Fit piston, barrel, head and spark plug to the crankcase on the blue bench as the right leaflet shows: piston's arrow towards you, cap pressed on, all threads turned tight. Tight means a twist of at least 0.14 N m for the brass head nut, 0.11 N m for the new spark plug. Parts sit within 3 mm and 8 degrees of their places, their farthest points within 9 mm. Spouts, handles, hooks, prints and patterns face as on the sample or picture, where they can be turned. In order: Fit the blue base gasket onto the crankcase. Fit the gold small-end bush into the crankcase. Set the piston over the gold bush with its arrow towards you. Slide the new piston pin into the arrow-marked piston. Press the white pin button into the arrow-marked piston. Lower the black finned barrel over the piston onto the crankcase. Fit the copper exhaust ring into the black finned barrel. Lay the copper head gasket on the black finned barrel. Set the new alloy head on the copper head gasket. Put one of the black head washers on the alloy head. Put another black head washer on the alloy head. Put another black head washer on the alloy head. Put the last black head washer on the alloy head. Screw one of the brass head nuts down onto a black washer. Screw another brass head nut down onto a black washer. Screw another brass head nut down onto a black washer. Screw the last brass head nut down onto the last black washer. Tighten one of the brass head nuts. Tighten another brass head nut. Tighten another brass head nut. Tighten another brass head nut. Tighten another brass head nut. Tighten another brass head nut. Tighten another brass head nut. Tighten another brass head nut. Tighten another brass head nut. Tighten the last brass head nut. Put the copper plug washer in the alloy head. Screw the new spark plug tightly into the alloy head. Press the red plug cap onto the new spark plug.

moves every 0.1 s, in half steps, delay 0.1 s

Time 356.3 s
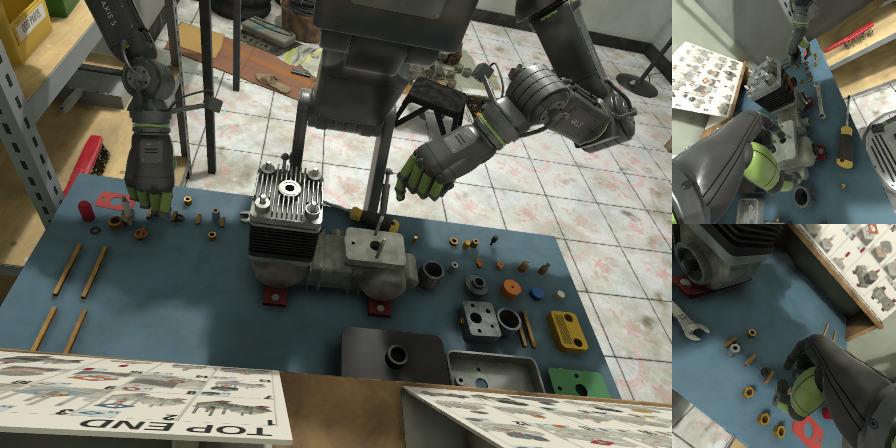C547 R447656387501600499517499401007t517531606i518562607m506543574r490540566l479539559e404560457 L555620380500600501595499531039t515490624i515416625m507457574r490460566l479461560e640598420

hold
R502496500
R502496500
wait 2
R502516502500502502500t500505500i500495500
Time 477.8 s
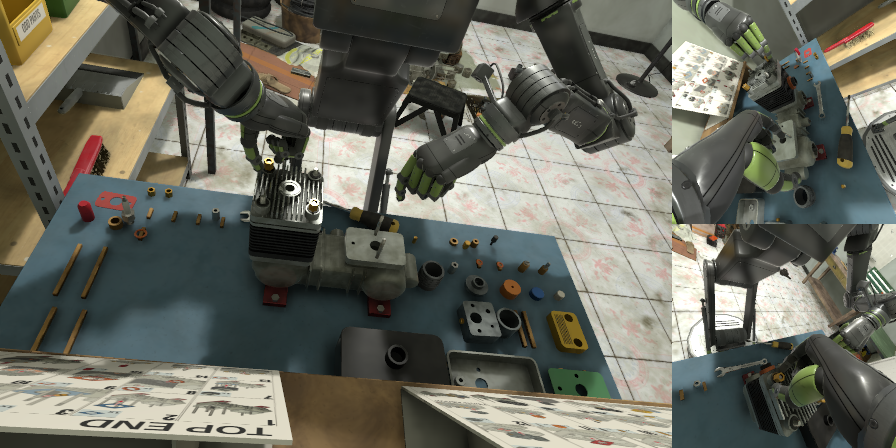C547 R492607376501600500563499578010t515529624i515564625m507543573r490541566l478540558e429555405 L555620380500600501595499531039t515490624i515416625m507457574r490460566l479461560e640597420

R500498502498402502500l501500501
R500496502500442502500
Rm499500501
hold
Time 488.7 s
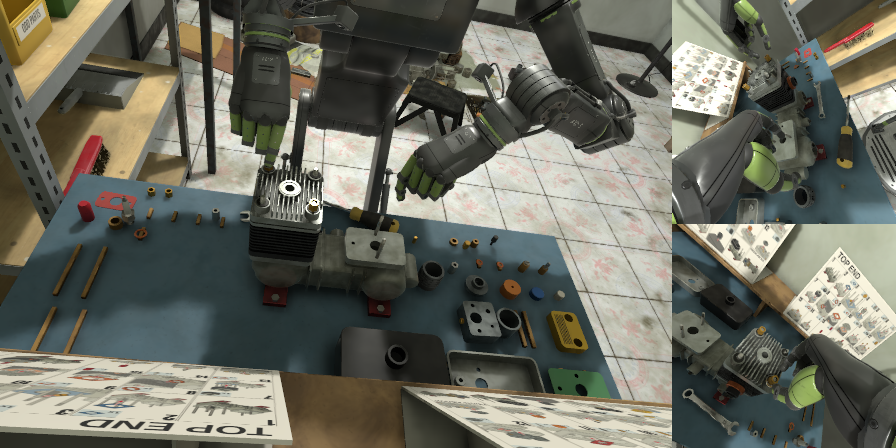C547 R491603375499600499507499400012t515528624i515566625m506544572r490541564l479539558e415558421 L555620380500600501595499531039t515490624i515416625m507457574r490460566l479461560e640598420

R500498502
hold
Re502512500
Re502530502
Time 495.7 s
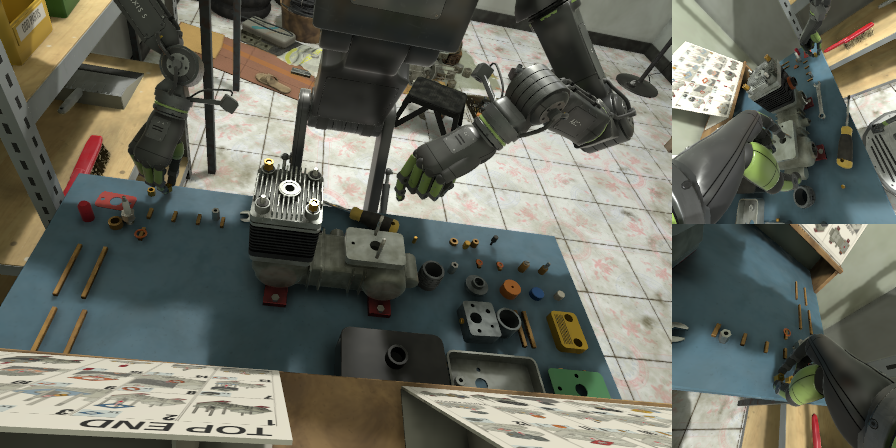C547 R443656402500600499467499405001t515535624i516557625m506544569r491540561l480539555e403561461 L555620380500600501595499531039t515490624i515416625m507457574r490460566l479461560e640598420

Rm500500497r499501497l500501498
R502496502
Rm500500497
R502494500m500500497r500501498l500501499
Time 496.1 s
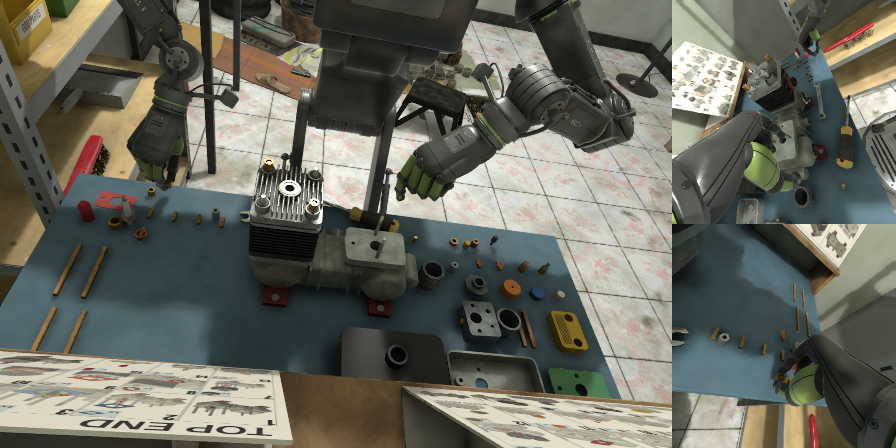C547 R443654402500600499468499405001t515535624i516557625m506544565r490541558l479540552e403558461 L555620380500600501595499531039t515490624i515416625m507457574r490460566l479461560e640598420

R511474492500496500500
R521448484500492500500
R530426476500488500500m500501499r500502499l500501499
R535414469500486500500
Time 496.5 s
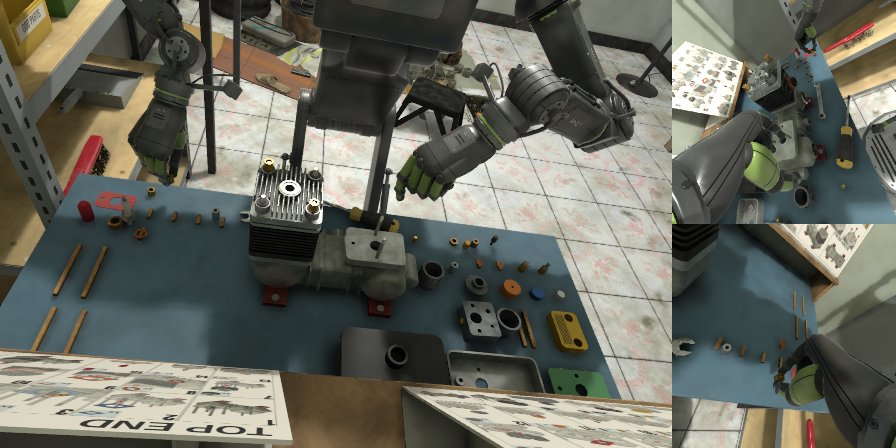C547 R447645398500600500473500404001t515535624i516557625m507545563r490542556l478541551e403553461 L555620380500600501595499531039t515490624i515416625m507457574r490460566l479461560e640598420

R535414460500484500500
R534418455500480500500
R538422454500470500500
R543426459500458500500
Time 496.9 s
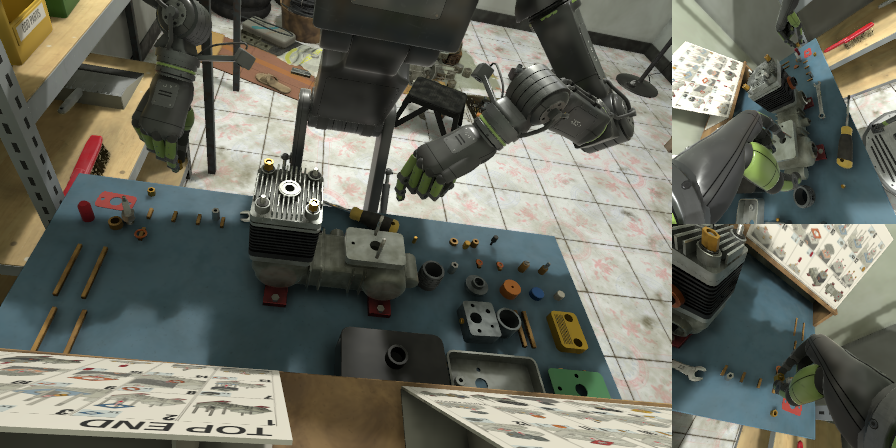C547 R455627389500600500490500401002t515535624i516557625m507545562r490543556l478542551e403550461 L555620380500600501595499531039t515490624i515416625m507457574r490460566l479461560e640598420

R547436468498452500500
R548446474500448500500
R544458473500446500500
R539468470500446498500
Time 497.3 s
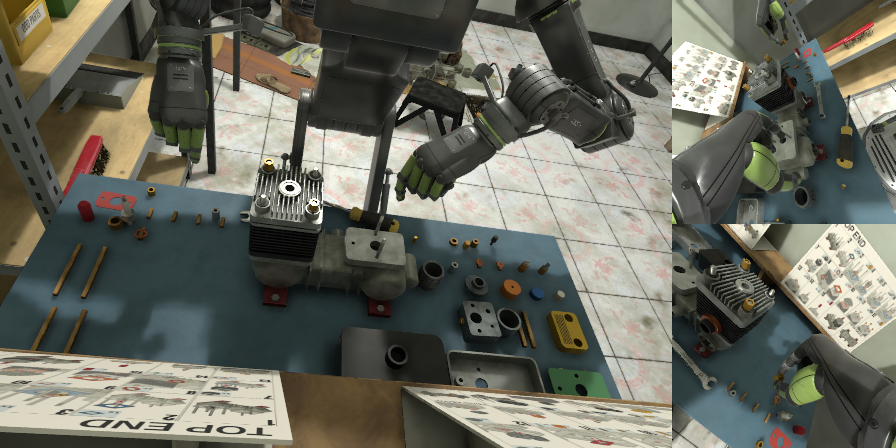C547 R464615383499600500528500404002t515535624i516557625m507545562r490543556l478542551e403555458 L555620380500600501595499531039t515490624i515416625m507457574r490460566l479461560e640598420

R535474471500446498500
R533476471498444500500e509550464
R533480471498444500500e513552455
R533480473500446500500e520552445
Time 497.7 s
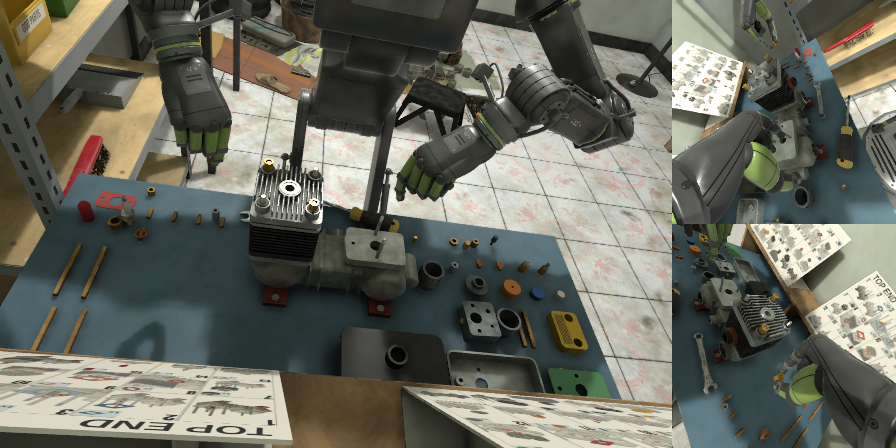C547 R471611377500600499561500420002t515535624i516557625m507545562r490543556l478542551e404563453 L555620380500600501595499531039t515490624i515416625m507457574r490460566l479461560e640598420

R533480473500446500500
R533480471498446500500
R533480471498446500500
R533478473500446500500
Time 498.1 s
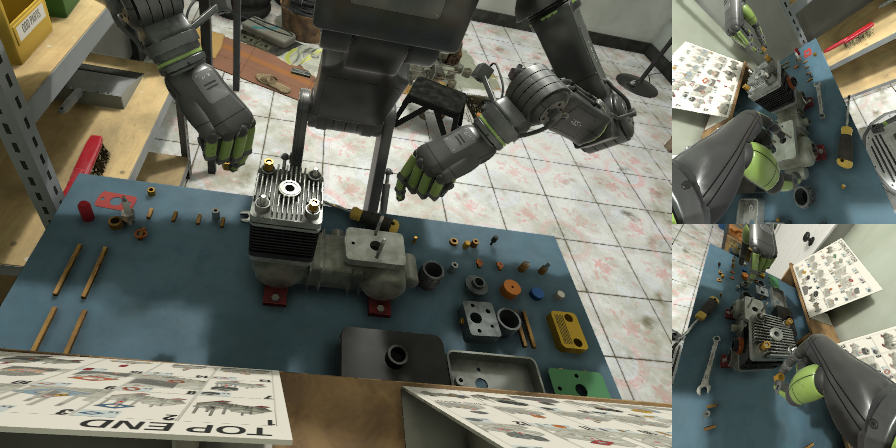C547 R479606369500600499590499456002t515535624i516557625m507545562r490543556l478542551e412576436 L555620380500600501595499531039t515490624i515416625m507457574r490460566l479461560e640598420

R533478473500446500500
R533480471498446500500
R533480473498446500500
R531480473500448500500
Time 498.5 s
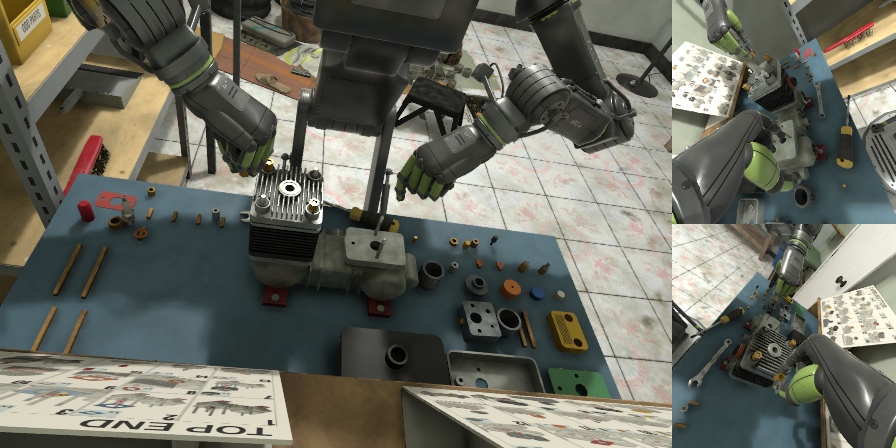C547 R486602363501600499600499496002t515535624i516557625m507545562r490543556l478542551e423580419 L555620380500600501595499531039t515490624i515416625m507457574r490460566l479461560e640598420

R528484476500454500500
R524492479500460500500
R518508486498472500500
R511522492498482500500
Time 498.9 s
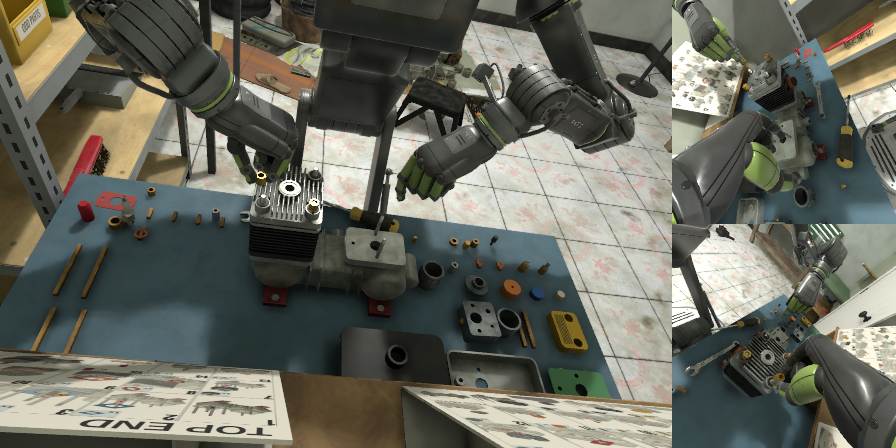C547 R491601358502600499597499526002t515535624i516557625m507545562r490543556l478542551e433579408 L556620380500600501595499531039t515490624i515416625m507457574r490460566l479461560e640598420

R504518499
R500506502500498500500
R500498502
Rt503514496i502488496
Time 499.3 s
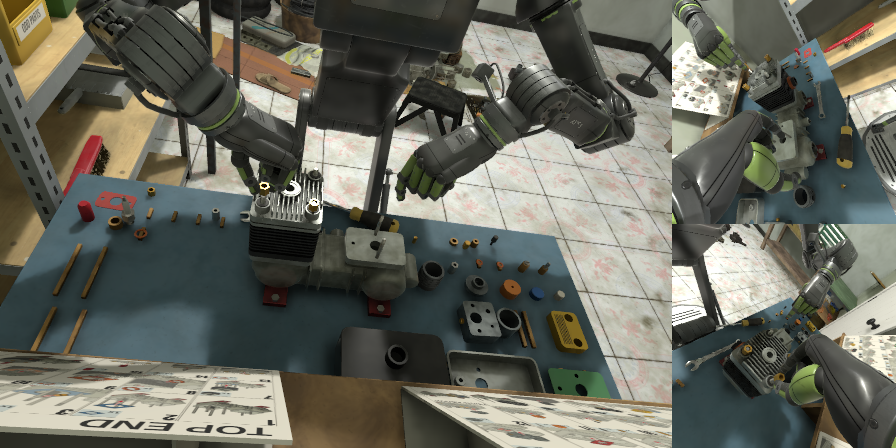C547 R492603358502600499595499530002t515535624i516557625m507545562r490543556l478542551e434580408 L555620380500600501595499531039t515490624i515416625m507457574r490460566l479461560e640598420

R502498502
R500506502
R500512502
R500516502
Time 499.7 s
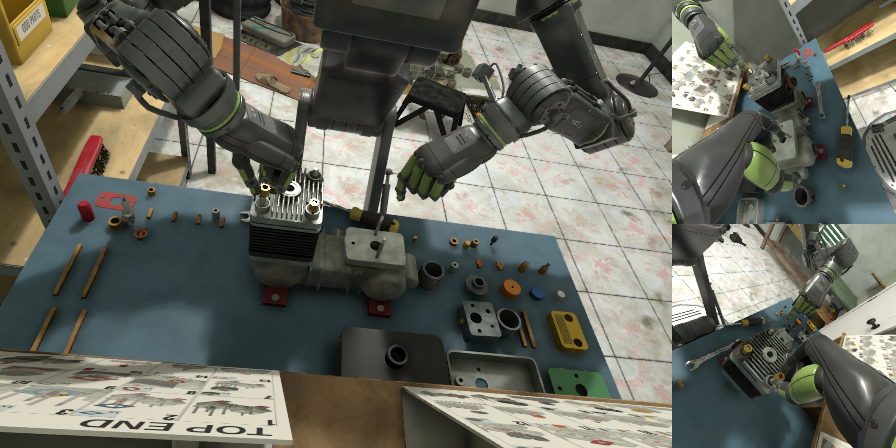C547 R492605358502600499595499530001t516536624i516558626m507545562r490543556l478542551e434581408 L556620380500600501595499531039t515490624i515416625m507457574r490460566l479461560e640598420

R500514502
R500508502
R502502502
hold
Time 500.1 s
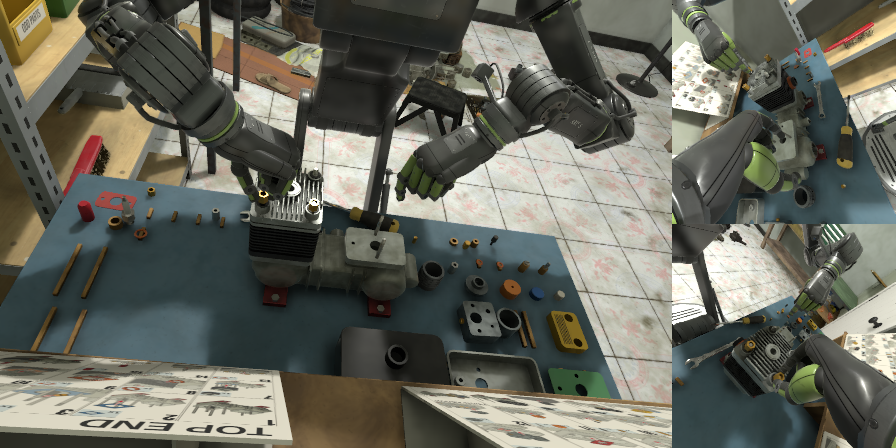C547 R492607357502600499595499530002t517535624i516558625m507545562r490543556l478542551e434582408 L555620380500600501595499531039t515490624i515416625m507457574r490460566l479461560e640598420

hold
R502500502500538500500t501516494i503485494
R500498502500578500500
R498498502500592500500
R498498502500592500500
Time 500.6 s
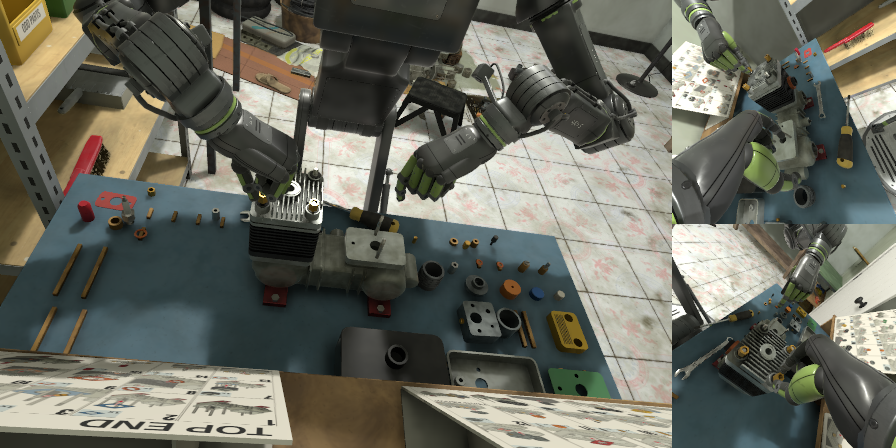C547 R492607357501600499600499493001t515535624i517557625m507545562r490543556l478542551e427583417 L555620380500600501595499531039t515490624i515416625m507457574r490460566l479461560e640598420

R500498502498592500500
R500500502498592500500
R500500502500590500500
R500498502500592500500
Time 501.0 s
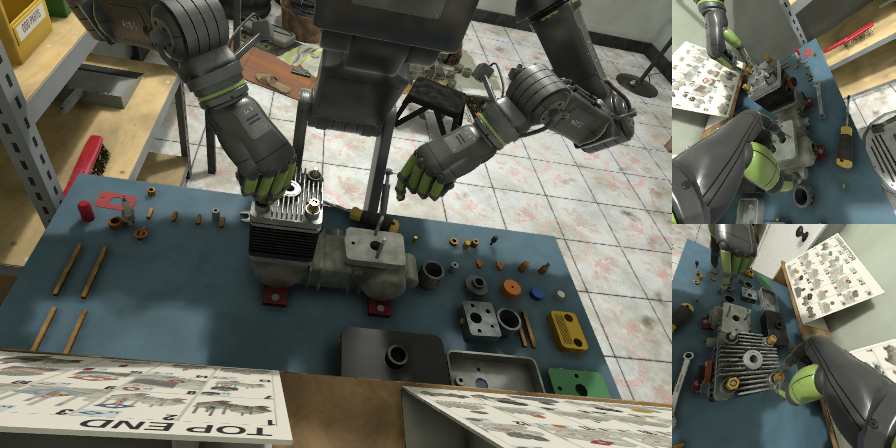C547 R491607357500600498572499431001t515535624i517557625m507545562r490543556l478542551e422584424 L555620381500600501595499531039t515490624i515416625m507457574r490460566l479461560e640598420

R500500502500592500500
R500500502500592498500
R500498502500592500500
R500498502500586500500e553520451
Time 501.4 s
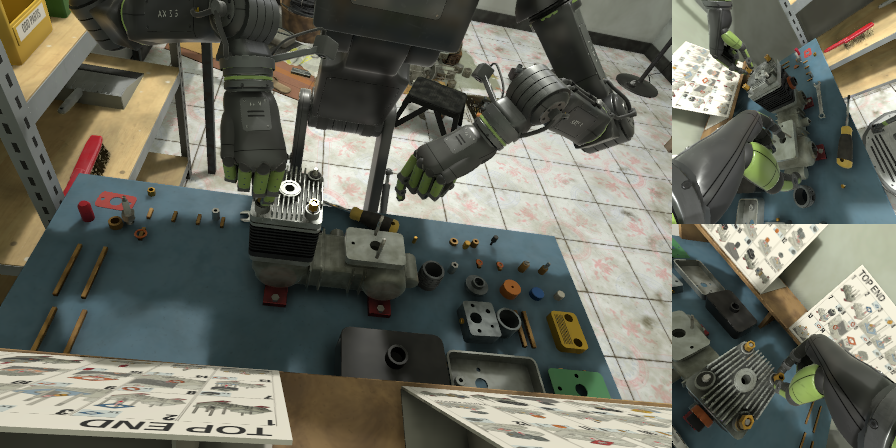C547 R491608357500600498511498401001t515535624i517557625m507545562r490543556l478542551e429589419 L555620380500600501595499531039t515490624i515416625m507457574r490460566l479461560e640598420

R502498502500554502500
R502498502500520502500
R500498502t505516494
hold
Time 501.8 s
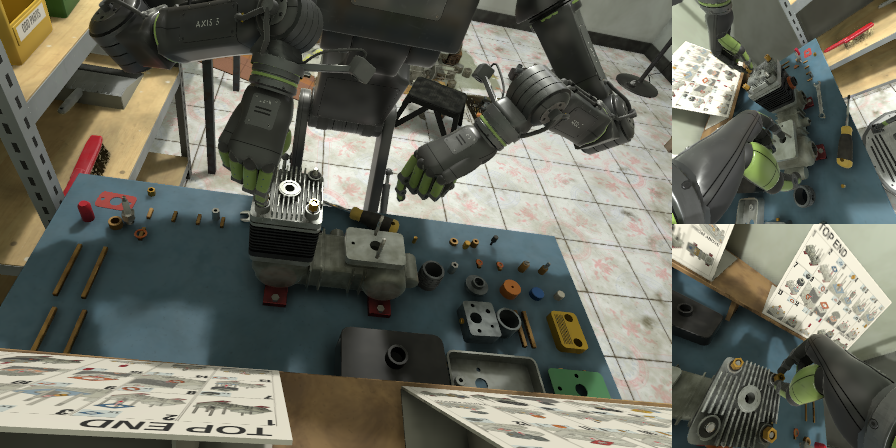C547 R491607357499600498478498402001t514535624i517557625m507545562r490543556l478542551e433590414 L555620380500600501595499531039t515490624i515416625m507457574r490460566l479461560e640598420

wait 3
R503500504
hold
hold
Rt503512496i501489496
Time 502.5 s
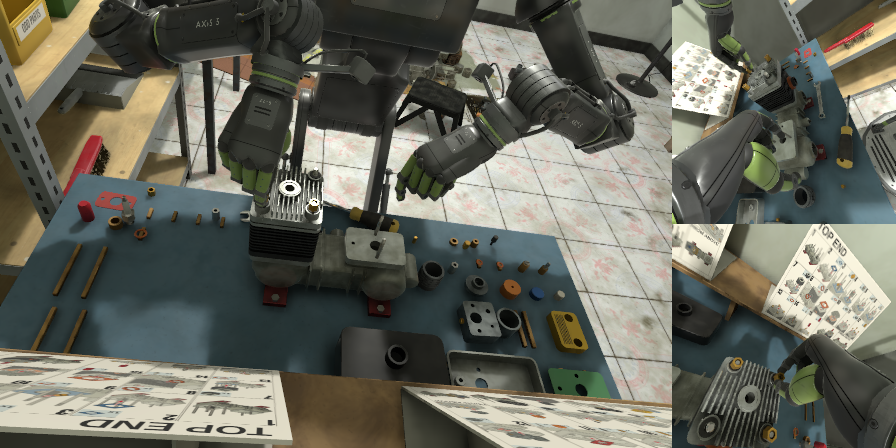C547 R491608358499600498478498402001t515535624i517558625m507545562r490543556l478542551e433590414 L555620380500600501595499531039t515490624i515416625m507457574r490460566l479461560e640598420

R500500502500492500500t501504499i500496499
R500500502502456500500t500499500i500501500
R500500502502416500500t500497500i500503500
R500498502500398500500t500496500i500504500
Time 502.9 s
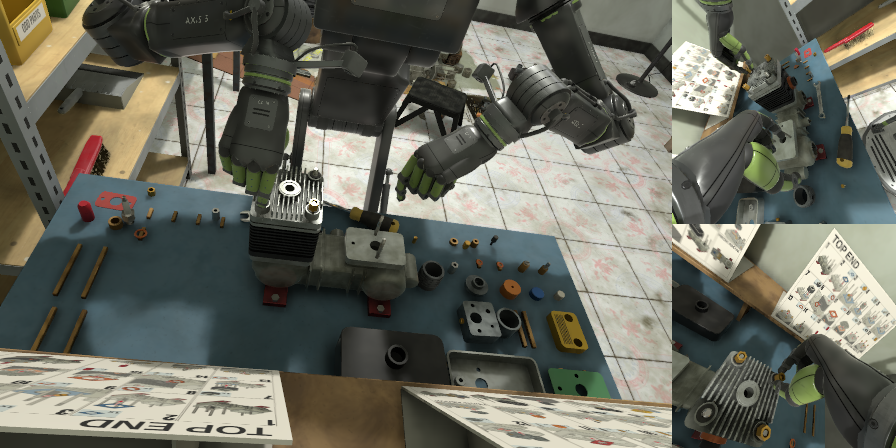C547 R491608358499600500511500401005t515533624i517561626m507545562r490543556l478542551e427587419 L556620380500600501595500531039t515490624i515416625m507457574r490460566l479461560e640598420

R500496502500396498500
R500496500500398498500
R500494498500398498500t500499500i499501499m500499505r500498504l500499504
R500494498500398498500i499501500m500498507l500499503
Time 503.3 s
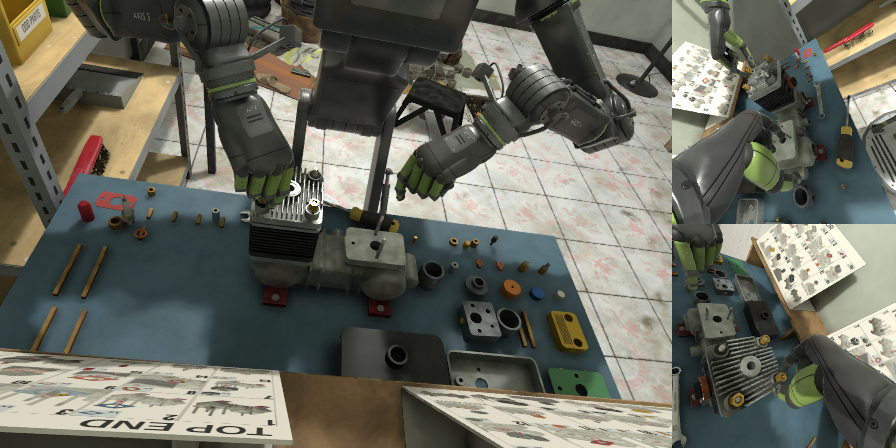C547 R491608358499600500572500430008t515531624i516563626m507545562r490543556l478542551e421583423 L555620381500600501595499531039t515490624i515416625m507457574r490460566l479461560e640598420

R502496500500396498500t500499501m500499507r500498506l501498505
R503496504500394500500l500500503
R503496504498394500500m500501504r500500504l500500503
R503496504498394500500m500500502r500500502l500500502
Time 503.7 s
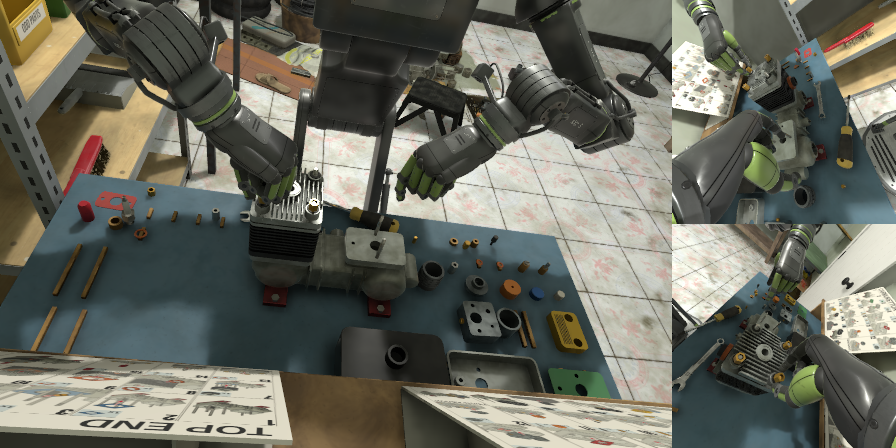C547 R491607358500600500599500512010t515530625i516564626m507544571r490541563l478540557e430581412 L555620380500600501595499531039t515490624i515416625m507457574r490460566l479461560e640598420

R503496504500394500500m500500502r500500502e564474430
R502498502500394500500m499500502r500500502l501500501e556446432
R502498502498396502500l501500501e549422437
R500496502498396502500r500499501e552420445
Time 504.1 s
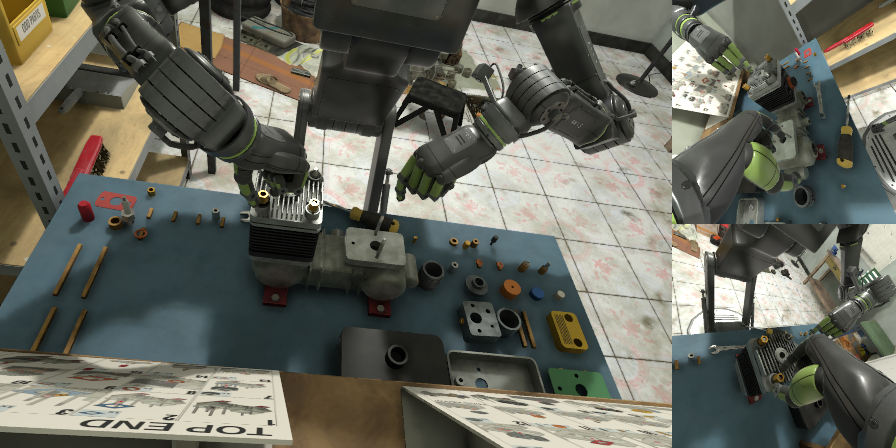C547 R492607358501600500568499573009t515530625i516564626m506544573r490541565l479540558e439575401 L555620380500600501595499531039t515490624i515416625m507457574r490460566l479461560e640598420

R501496504500400500500m500500501l500499501e552424455
R501498504500436500500
R498498502500476500500
hold
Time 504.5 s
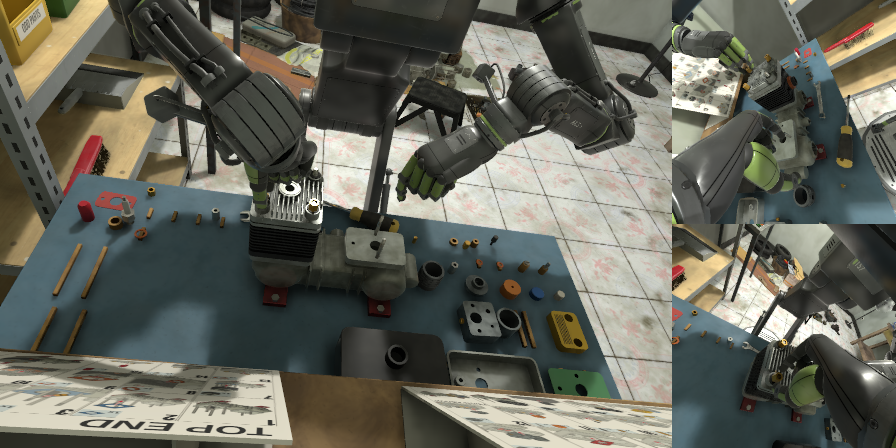C547 R492607358501600500516500599009t515530625i516564626m506544574r490540566l479539559e449560392 L556620380500600501595500531039t515490624i515416625m507457574r490460566l479461560e640598420

hold
hold
hold
Rt500506500i500494500e500492500
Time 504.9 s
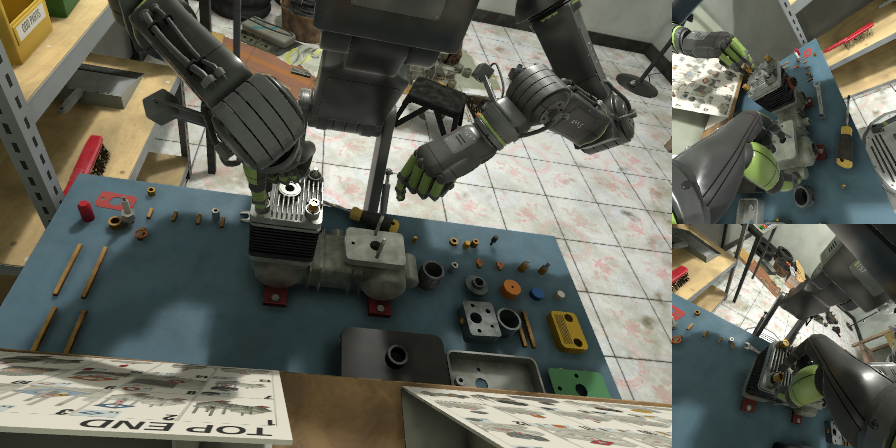C547 R492607358501600500516500599009t515530625i516564626m506544574r490540566l479539559e449561392 L555620380500600501595499531039t515490624i515416625m507457574r490460566l479461560e640598420

hold
Rt500506500i500493500e502486498
Rt500501500i501493500
Rt501507498i501493498m500500499
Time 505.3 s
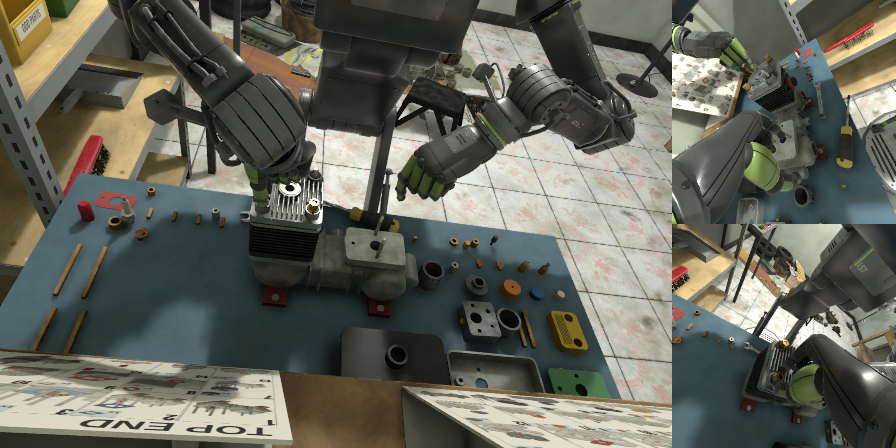C547 R492607358501600500516500599003t515534625i515559627m506544574r490540566l479539559e449559392 L556620380500600501595500531039t515490624i515416625m507457574r490460566l479461560e640598420

Rt501514495i502487494m500500497r500500497l501501498e504492497
Rt502519493i503482492
R500498502500508500500i503483493m500500497r500500497l501500497
R500496502500544500500t502518494i503482493m500500497r500500497l500500498
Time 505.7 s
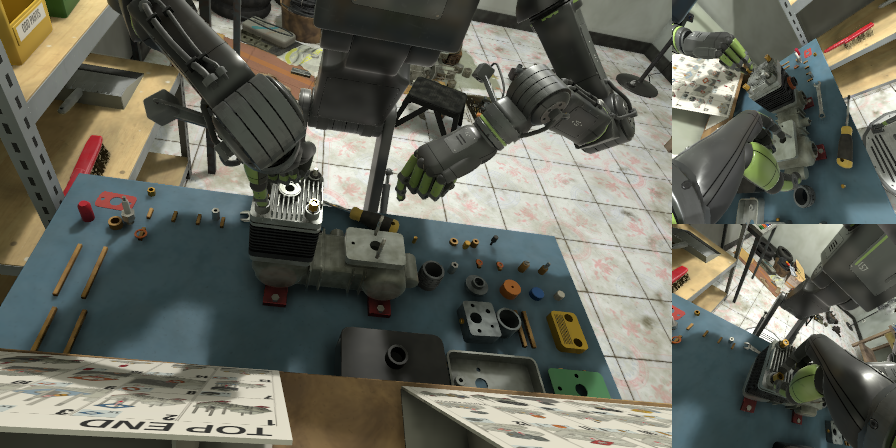C547 R492607358500600501517499599000t515536624i516558626m506544572r490540563l479540557e449557392 L556620380500600501595500531039t515490624i515416625m507457574r490460566l479461560e640598420

R498496502498582500500m500500497r500500497l500500498e447502529
R498496502498602500500m500500497r500500497l500500498
R498496502500606498500
R498496502500606498500m500500497r500501497l500501498e425502562
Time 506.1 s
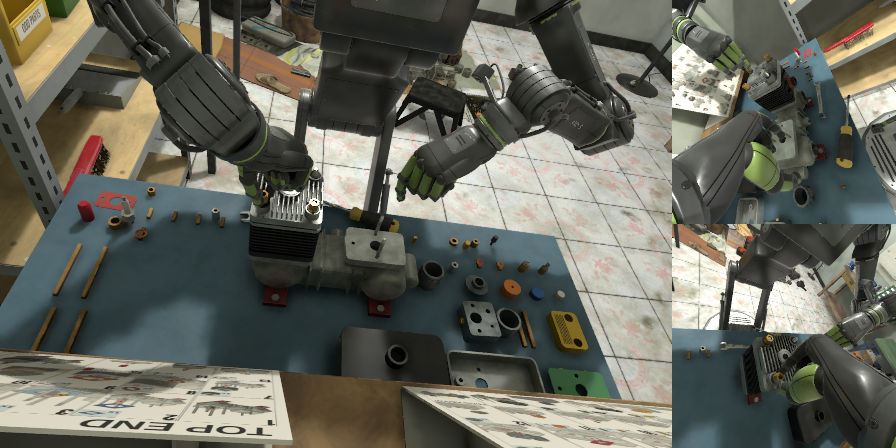C547 R492607358500600500578500563001t514535624i516558626m506544568r491540560l479540554e434558401 L556620380500600501595499531039t515490624i515416625m507457574r490460566l479461560e640598420

R498496502500604500500
R498498502500604500500t504518494m500500497l500501498
R498498502498604498500m500500497r499501499l500501498e445488564
R501496504498596498500
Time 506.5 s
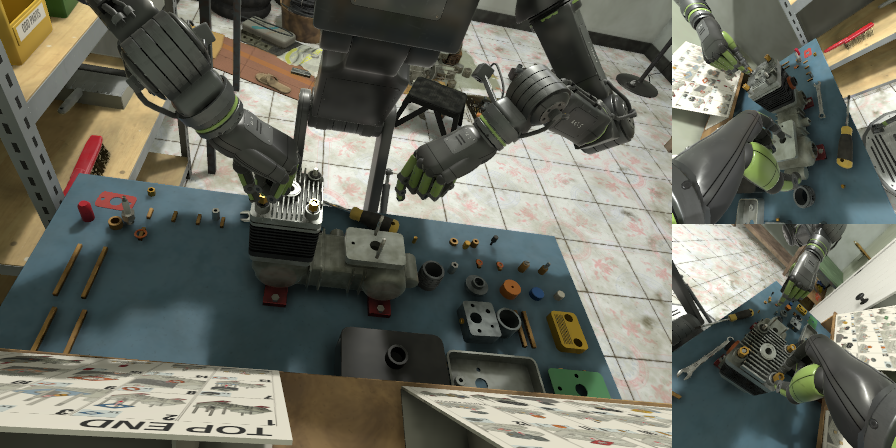C547 R492607358500600501600500499000t513536624i516558626m506544565r491541557l478541552e423558411 L555620380500600501595499531039t515490624i515416625m507457574r490460566l479461560e640598420

R501496504498586498500
R501496504500580500500m500501499r500501499
R501496504500576500500
R503498506498574502500e495506507
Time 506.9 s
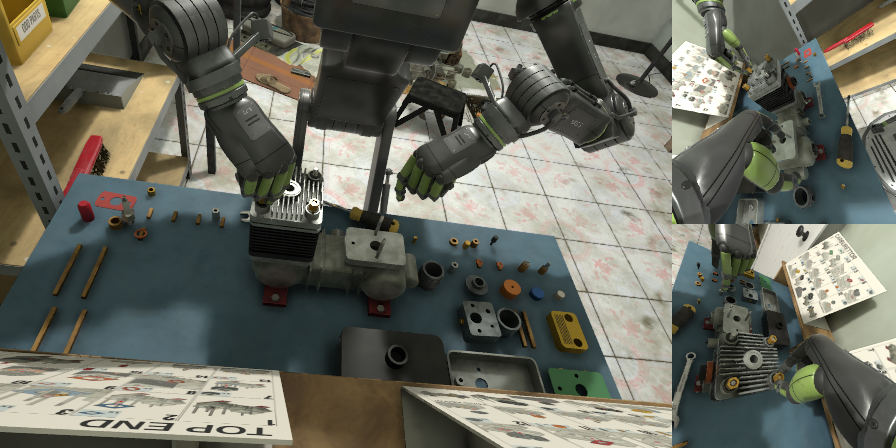C547 R491607358500600501574500433001t513536624i516558626m506545563r490542556l478542551e415554421 L555620380500600501595499531039t515490624i515416625m507457574r490460566l479461560e640597421

R503498506498580502500e507530493
R503498504500586500500e517550480
R503498504500592500500t506517494r500501499
R503498504498600502500
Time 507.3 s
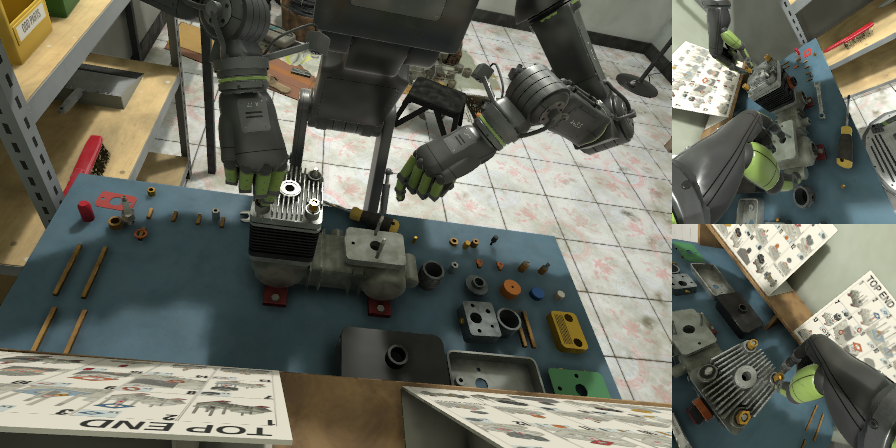C547 R491607358501600501519500402001t513536624i516558626m506545563r490542556l478542551e418561418 L555620380501600501595499531039t515490624i515416625m507457574r490460566l479461560e640598420

R503498504498588502500
R505496503498548502500
hold
R503496504500502502500
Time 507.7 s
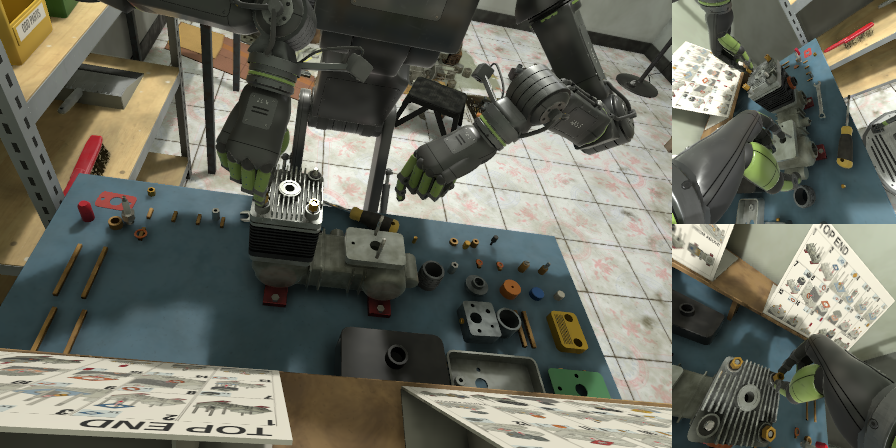C547 R491607358501600499479500402001t514536624i516558626m506545563r490543556l478542551e424564411 L555620380500600501595499531039t515490624i515416625m507457574r490460566l479461560e640598420

hold
hold
Rt502511496i502489496
R504498501500492502500t500502500i500498500
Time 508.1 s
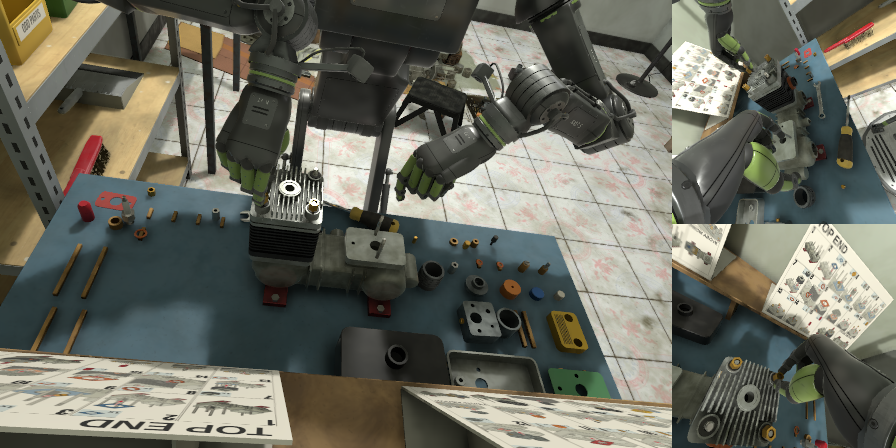C547 R491607358500600500478500402001t515536625i516558626m506545563r490543556l478542551e424564411 L555620380500600501595499531039t515490624i515416625m507457574r490460566l479461560e640598420

R504498501500456502500t500498500i500502500
R504498501500418500500t501496500i500503500
R500498502500404500500t501494499i500506499m500500502r500499501l500499501
R498496502500406500500t500495500i499505499m500501504r500499502l501498503e469478541
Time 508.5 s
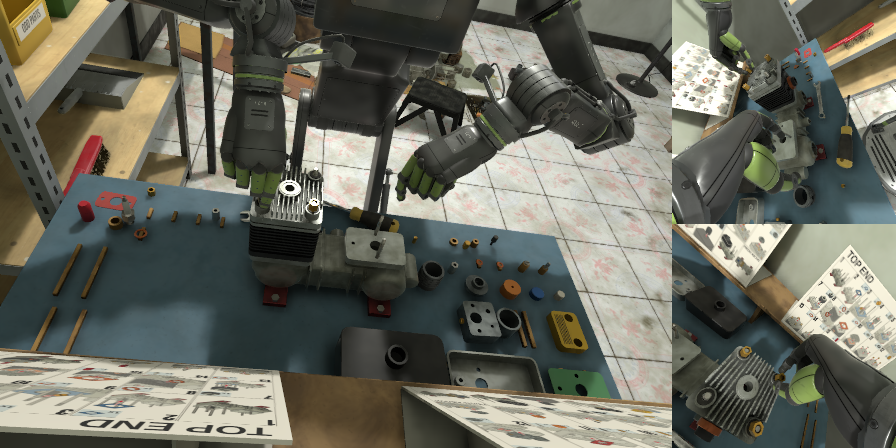C547 R492608358500600501519501402006t515533625i516562626m506545563r490543556l478541551e420563416 L556620380500600501595500531039t515490624i515416625m507457574r490460566l479461560e640598420

R498496500498412498500i499503499m500499505r500500505l501498505
R500496498498416498500t500499500m500498507r500499504l500499503
R500498500500420500500i500499500m500498505r500499506l500500502
R502498502500420500500m500499505r500499505l500500502
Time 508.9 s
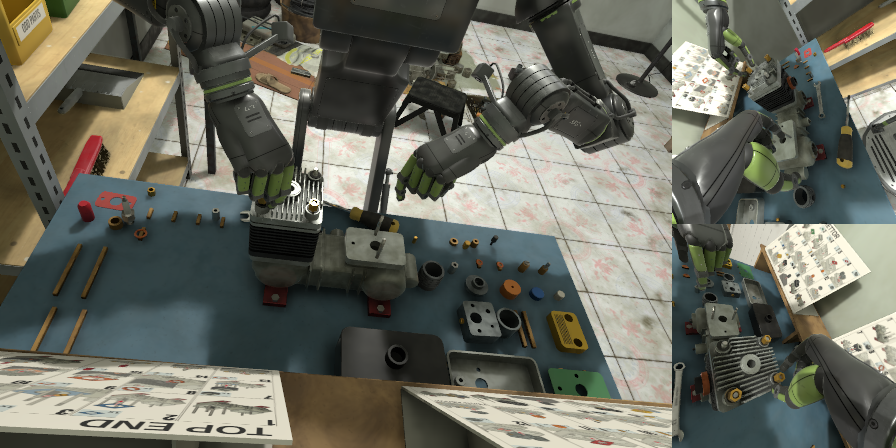C547 R492607358500600500580500440011t515529624i515566625m506543571r490541562l478539555e415560421 L555620380500600501595499531039t515490624i515416625m507457574r490460566l479461560e640598420

R502498502500416500500m500500502r500499504
R502498502500410500500m500500502r500500502l500500502e532506455
R503498504500402500500
R503496504500396500500l500500502
